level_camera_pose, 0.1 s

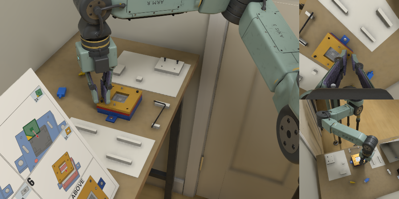R -111 546 663, 0 100 0, -93 0 -37, 13. Base. Camera 594, 2 64 76, 100 -3 0
R472636416500600500407500463013 B500500500

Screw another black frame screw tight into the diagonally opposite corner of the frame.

R472637415500600500440500420013
